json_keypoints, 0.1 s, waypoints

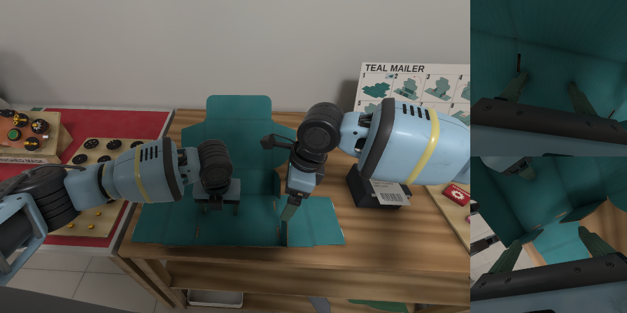R 486 -67 911, -3 11 -99, 99 -10 -4, 107. L 475 105 815, 3 0 -100, 11 -99 0, 76. Base. Head 9 46. Camera 171 12 1356, 69 11 -72, 16 -99 0
{"right": {"points": [489.3, -80.0, 1029.9, 422.7, -61.2, 913.2, 548.9, -73.3, 908.2]}, "left": {"points": [471.0, 104.2, 934.9, 480.4, 56.9, 815.0, 469.4, 152.2, 815.0]}, "base": [0.0, 0.0, 0.000], "head": [0.157, 0.805]}

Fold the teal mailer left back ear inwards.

{"right": {"points": [486.3, -55.8, 1038.9, 422.3, -64.9, 919.4, 548.7, -47.1, 918.5]}, "left": {"points": [468.5, 104.7, 924.5, 477.1, 56.8, 804.8, 467.3, 152.3, 804.4]}, "base": [-0.3, -0.1, 0.000], "head": [0.158, 0.800]}
